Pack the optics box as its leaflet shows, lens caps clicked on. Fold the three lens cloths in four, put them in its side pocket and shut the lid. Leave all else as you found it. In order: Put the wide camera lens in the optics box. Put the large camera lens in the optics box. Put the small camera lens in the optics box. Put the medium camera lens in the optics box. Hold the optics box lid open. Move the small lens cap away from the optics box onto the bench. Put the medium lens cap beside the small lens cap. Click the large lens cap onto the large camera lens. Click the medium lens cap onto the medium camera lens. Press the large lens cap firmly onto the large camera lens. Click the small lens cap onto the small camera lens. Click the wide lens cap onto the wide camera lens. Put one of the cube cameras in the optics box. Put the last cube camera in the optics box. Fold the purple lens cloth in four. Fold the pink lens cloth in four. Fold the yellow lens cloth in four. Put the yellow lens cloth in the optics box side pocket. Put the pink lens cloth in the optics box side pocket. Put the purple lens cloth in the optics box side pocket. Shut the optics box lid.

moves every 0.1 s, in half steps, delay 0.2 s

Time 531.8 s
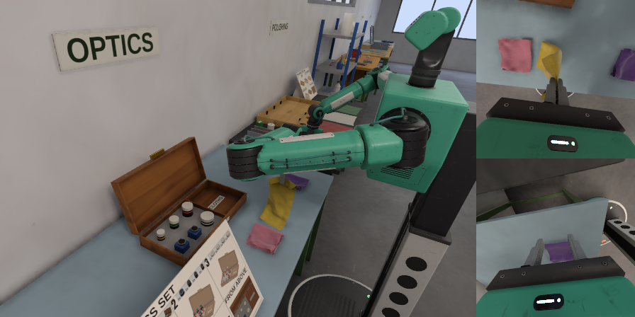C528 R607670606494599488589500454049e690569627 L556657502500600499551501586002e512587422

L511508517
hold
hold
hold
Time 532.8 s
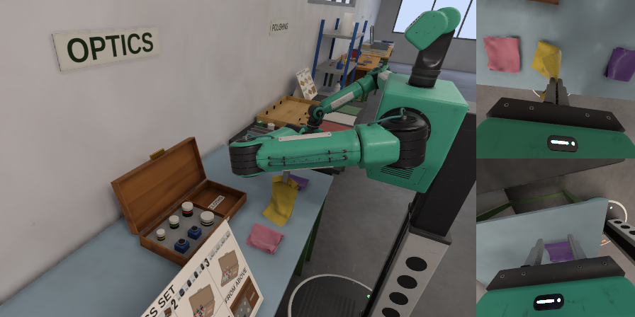C528 R607670606494599488589500454049e690569627 L560660509500600500551500586002e513590431

L484446474500522500500
L482436471500526500500
L484436474500528500500
L484434479500530500500
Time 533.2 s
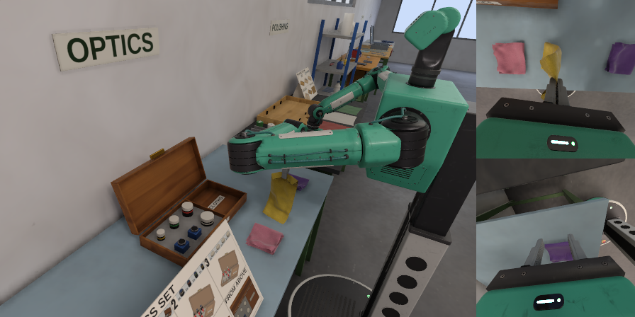C528 R607670606494599488589500454049e690569627 L558653506500600500560500580002e512586427

L484434479500530500500
L483434482500530500500e495452478
L484436483500530500500e497452481
L485438485500530500500
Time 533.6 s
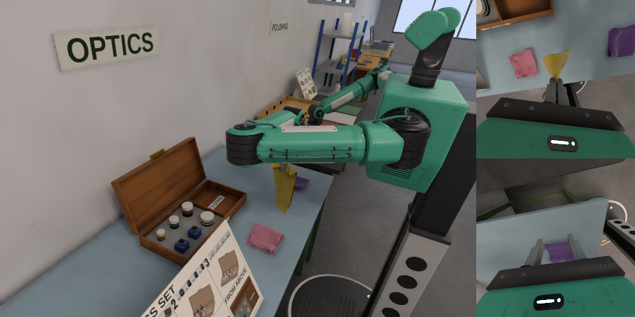C528 R607670606494599488589500454049e690569627 L554638502500600500576500565002e510576421

L487442489500528500500
L494464492500518500500
hold
hold
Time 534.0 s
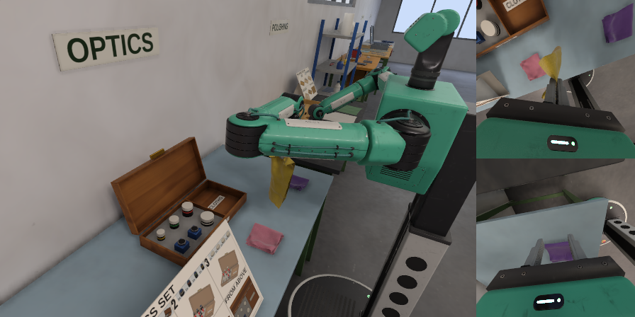C528 R607670606494599488589500454049e690570627 L551626500500600500588500547002e510567416

hold
hold
hold
L502500499
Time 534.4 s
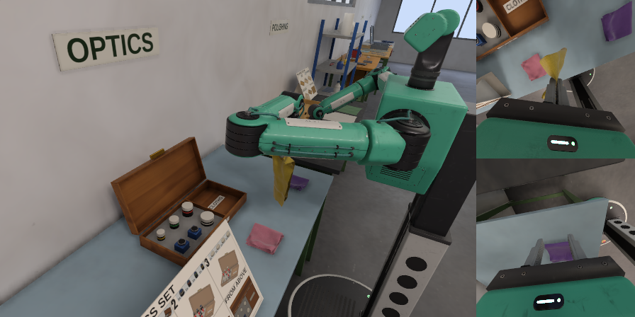C528 R607670606494599488589500454049e690570627 L551625500500600500589500546002e510567416

hold
hold
hold
L463498477
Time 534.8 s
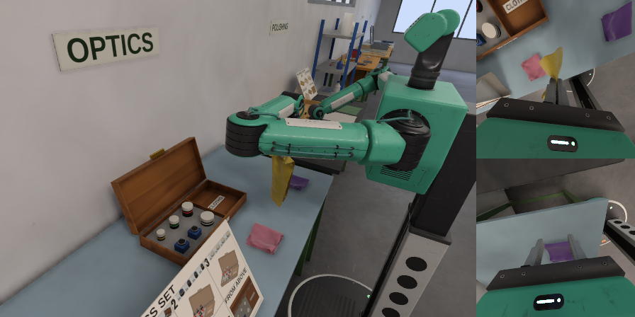C528 R607670606494599488589500454049e690570627 L551626500500600500589500546002e510567417

L444498466
L535498511
L637500566
L564500536
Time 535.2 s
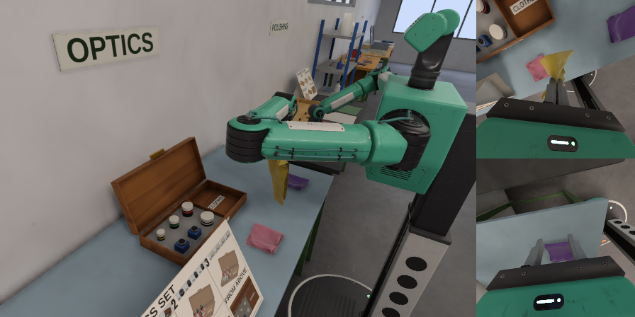C528 R607670606494599488589500454049e690570627 L545626497500600500588500547002e510567410

L411498456e500498401
L344498410e505498342
L466500466e500500470
Re498502501 L619500555e497498631
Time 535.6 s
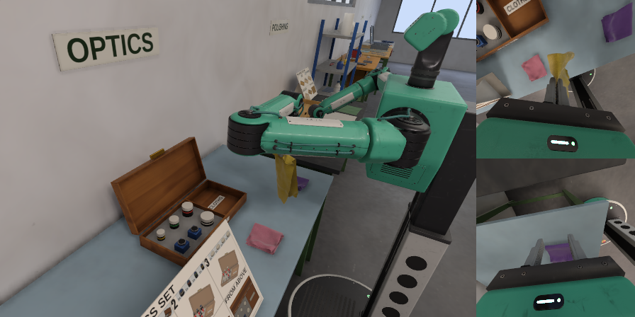C528 R607671608493599487589500454049e690570627 L546625498500600499589500547002e510567415

L663498590
L525498521
L371496435
L349498406
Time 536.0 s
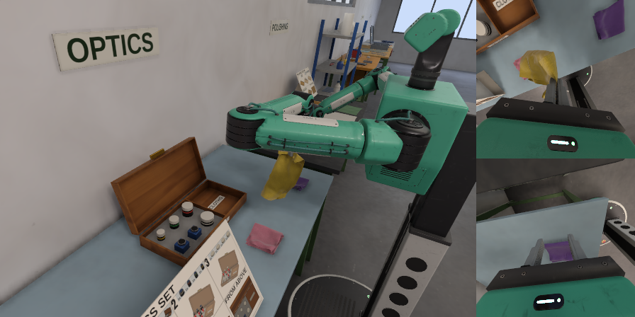C528 R607671607493599488589500454049e690570627 L562626506499600499589501546002e510567428

L499500480e500498509
L645498573e497494658
L610498566
L457500487
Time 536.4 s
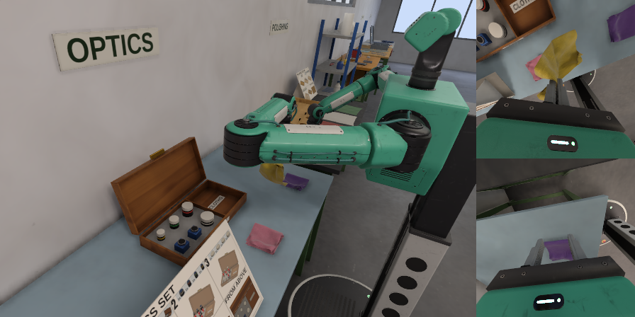C528 R606669604494599489589500454049e690570627 L549626497501600501588499547002e510567410

L409542446
L473612467
L522528502
Re499500503 L523340517e500410525
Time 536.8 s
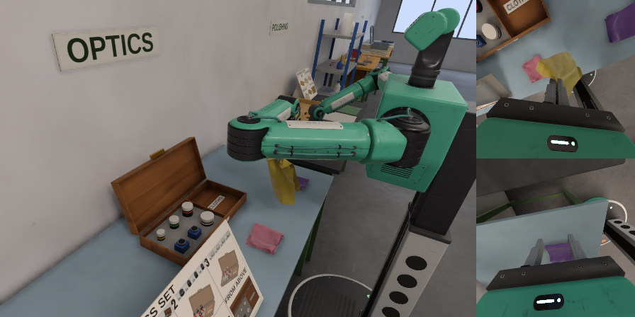C528 R607670606493599488589500454049e690570627 L547633498500600500588500547002e510569413

L515380512e498430505
Re494500501 L510604502e500558504
L499604494
L494390489
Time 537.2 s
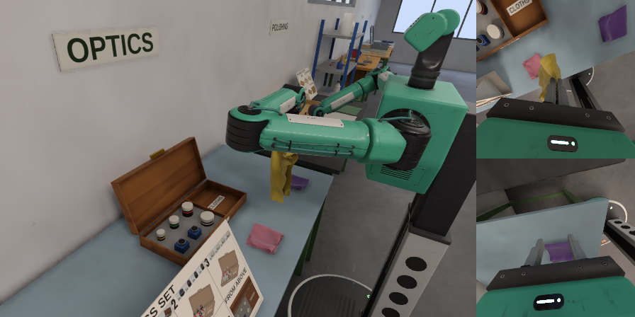C528 R608671607493599488589500454049e690570627 L551623501499600500589501546002e510563416

L499388494
Re496502502 L510600497e501556506
L506624499
L498448496
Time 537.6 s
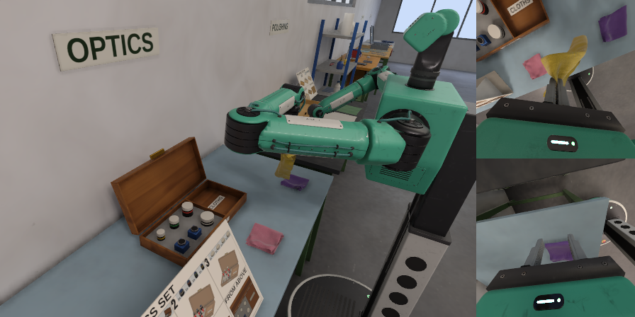C528 R607670606494599488589500454049e690569627 L551623500500600501588500547002e510563416

L498398496
L505502493
L504560495
L501534497
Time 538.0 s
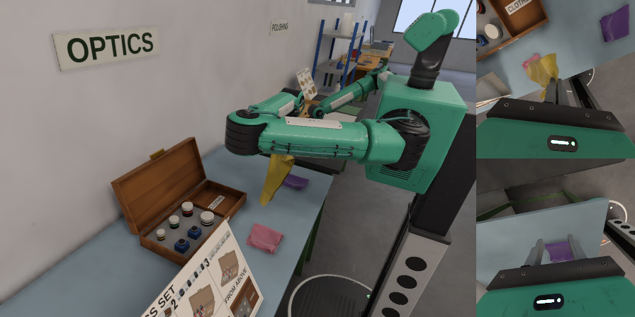C528 R607670606494599488589500454049e690570627 L551623500500600500589500546002e510565416

L499506498
hold
hold
hold
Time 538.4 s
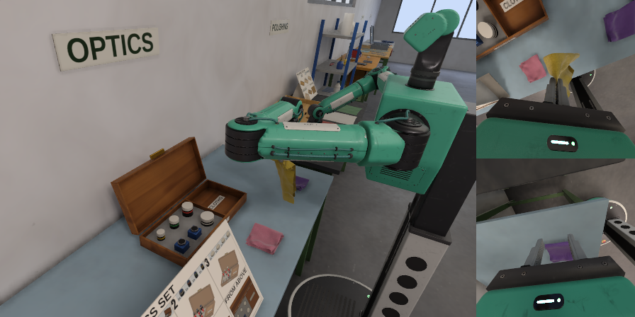C528 R607670606494599488589500454049e690570627 L551631500500600500589500546002e510570417

hold
hold
hold
hold
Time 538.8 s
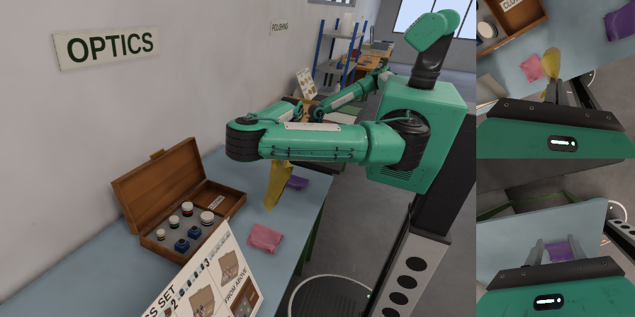C528 R607670606494599488589500454049e690570627 L551631500500600500589500546002e510570417

hold
hold
hold
hold
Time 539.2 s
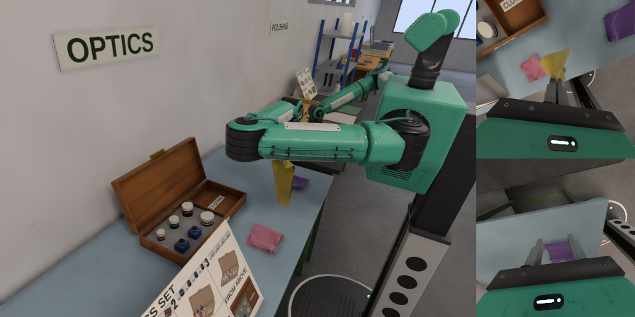C528 R607670606494599488589500454049e690570627 L551631500500600500589500546002e510570417

hold
hold
hold
hold
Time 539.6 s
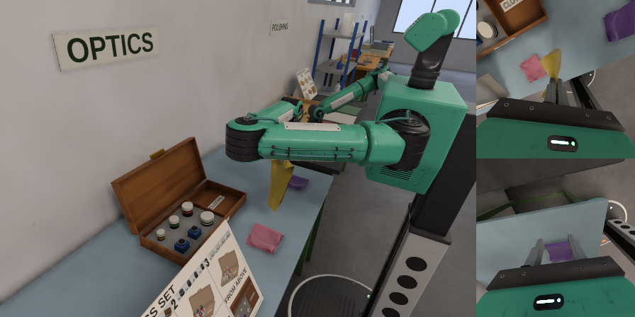C528 R607670606494599488589500454049e690570627 L551631500500600500589500546002e510570417

hold
hold
hold
hold
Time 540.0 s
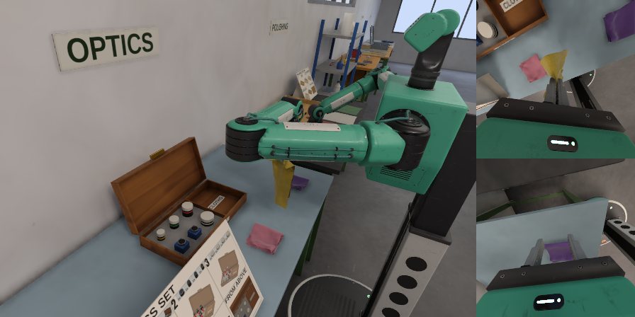C528 R607670606494599488589500454049e690570627 L551631500500600500589500546002e510570417

hold
hold
hold
hold
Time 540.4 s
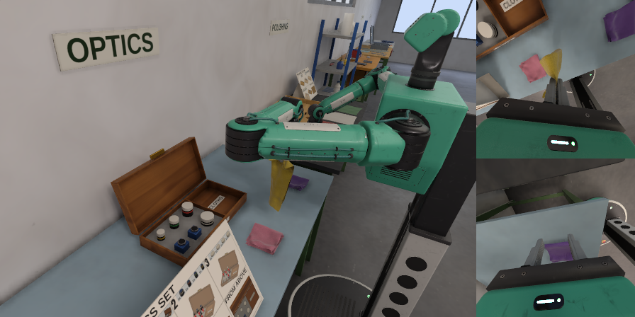C528 R607670606494599488589500454049e690570627 L551631500500600500589500546002e510570417

hold
hold
hold
hold
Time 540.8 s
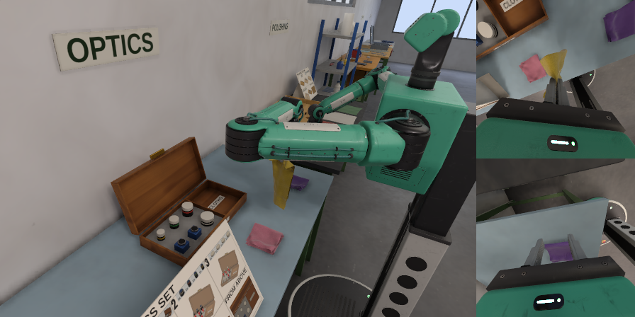C528 R607670606494599488589500454049e690570627 L551631500500600500589500546002e510570417

hold
hold
hold
hold
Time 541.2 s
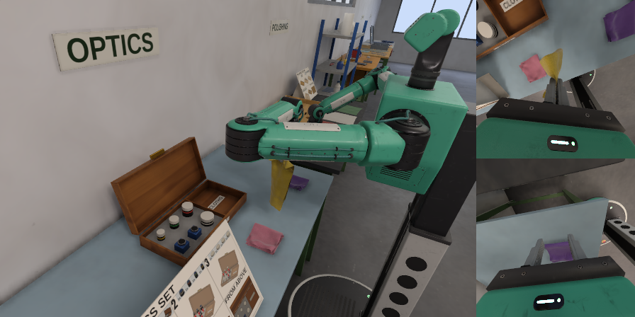C528 R607670606494599488589500454049e690570627 L551631500500600500589500546002e510570417

hold
hold
hold
hold
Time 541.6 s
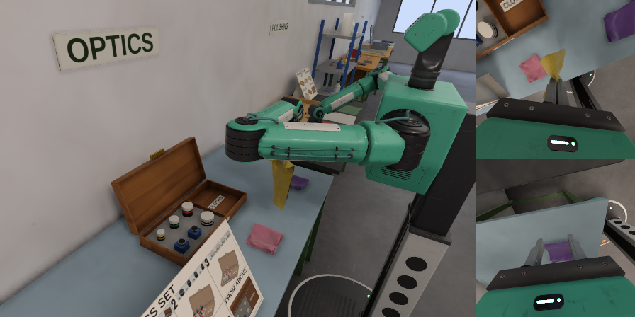C528 R607670606494599488589500454049e690570627 L551631500500600500589500546002e510570417

hold
hold
hold
hold
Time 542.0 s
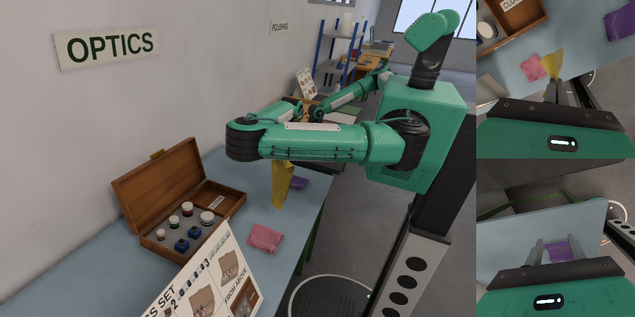C528 R607670606494599488589500454049e690570627 L551631500500600500589500546002e510570417

hold
hold
hold
L508500494497486499500
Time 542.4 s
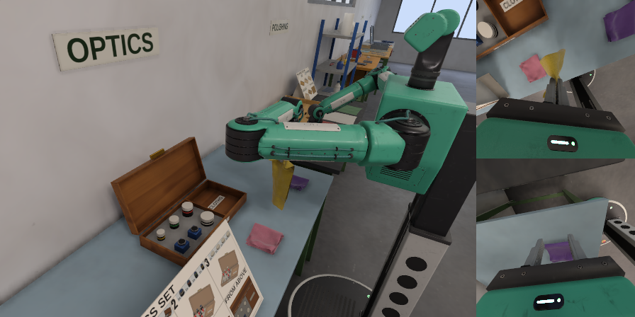C528 R607670606494599488589500454049e690570627 L551631500500600500589500546002e510570417

L516504492496472497500
L519504490495466496500
L519504490495466496500e500498509
Re496502502 L521504489496466497500e502500508
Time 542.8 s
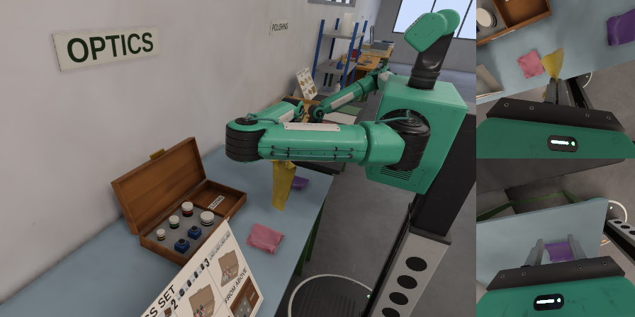C528 R607670606494599488589500454049e690570627 L553631499501600498581500558002e510571417

L522504491496466497500
L521504489495466496500
L521508489495466496500
L521504489495466496500
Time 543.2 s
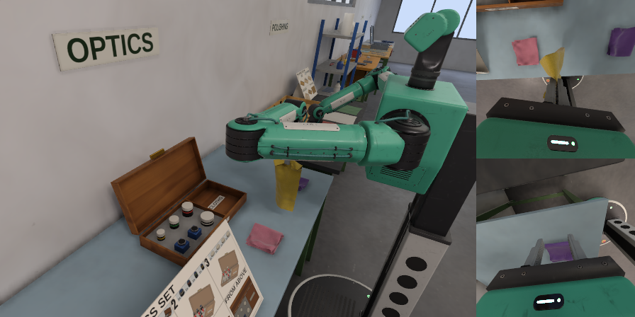C528 R607670606494599488589500454049e690570627 L557633497505600496563500578002e510571419

L523504488495466496500
L523504488496466497500
L526506489496466497500
L526506489494466497500
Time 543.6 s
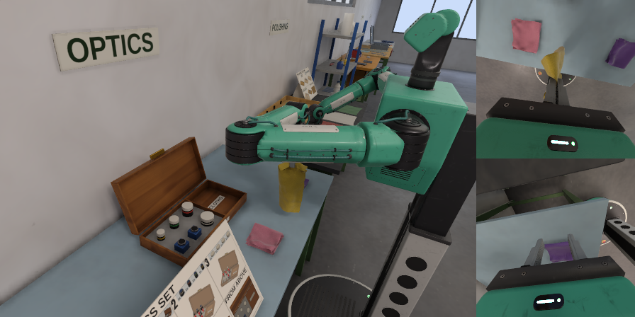C528 R607670606494599488589500454049e690570627 L562634496509599494540502591002e510574419

L523506488494466497500
L523506488492468497500
L527506486489468497500
L529506487489468497500
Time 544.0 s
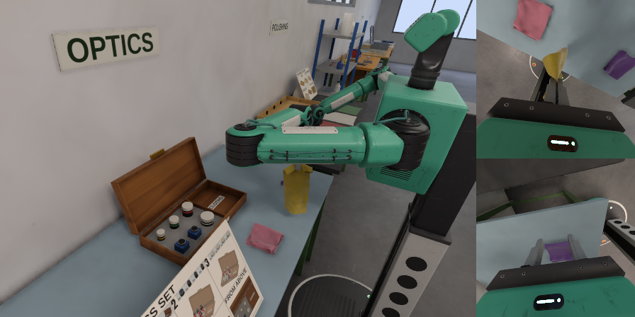C528 R607670606494599488589500454049e690570627 L567636494513599492515505599002e510576420

L527506488489468497500
L527504488489468497500e500502509
L529504487489468497500
L529506487489468497500
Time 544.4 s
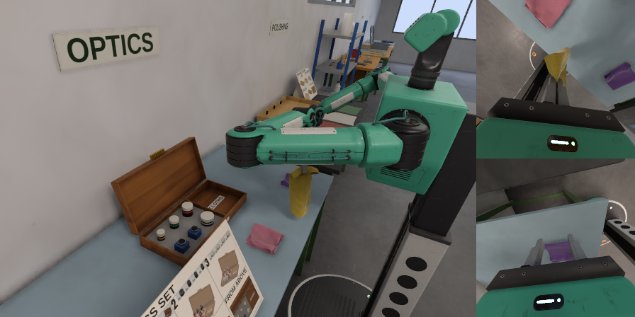C528 R607670606494599488589500454049e690570627 L573637491518598488491514599002e510578422

L529508487488466495500
L530508484489466497500
L532508483489468497500
L533508485489468497500
